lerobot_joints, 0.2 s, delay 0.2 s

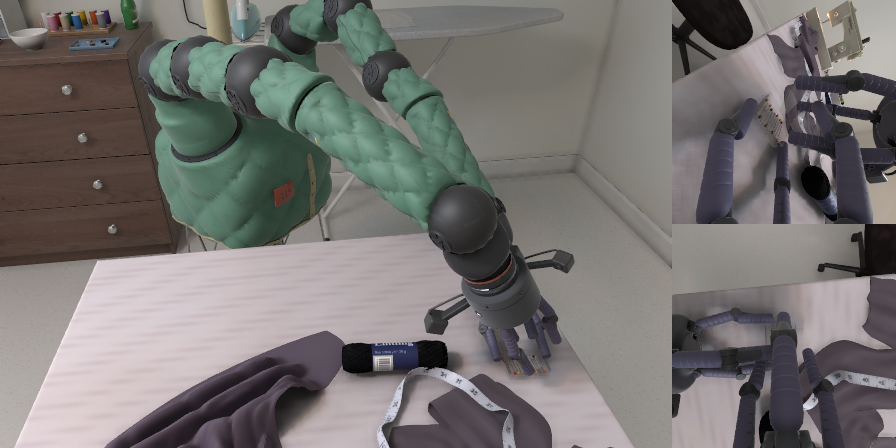R joints 9 71 -3 40 5 52 -88, 816 -222 50, 35 33 -88, 91 -34 24, 52. L joints -13 73 41 15 -77 -26 -45, 803 -207 29, 65 -71 -27, 18 -20 96, 67. Torso joints 116. Camera 939 -767 591, -54 63 -56, 78 63 -3
{"right_j1.pos": 9.5, "right_j2.pos": 70.7, "right_j3.pos": -3.2, "right_j4.pos": 39.9, "right_j5.pos": 4.8, "right_j6.pos": 52.3, "right_j7.pos": -87.9, "right_grip.pos": 51, "left_j1.pos": -12.8, "left_j2.pos": 72.7, "left_j3.pos": 41.0, "left_j4.pos": 15.3, "left_j5.pos": -77.0, "left_j6.pos": -25.5, "left_j7.pos": -45.1, "left_grip.pos": 66, "t1.pos": 116.3}

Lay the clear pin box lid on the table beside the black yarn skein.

{"right_j1.pos": 12.9, "right_j2.pos": 70.2, "right_j3.pos": -4.9, "right_j4.pos": 37.4, "right_j5.pos": 8.4, "right_j6.pos": 56.0, "right_j7.pos": -92.9, "right_grip.pos": 40, "left_j1.pos": -12.8, "left_j2.pos": 72.6, "left_j3.pos": 41.4, "left_j4.pos": 15.6, "left_j5.pos": -76.9, "left_j6.pos": -25.3, "left_j7.pos": -45.1, "left_grip.pos": 54, "t1.pos": 116.2}
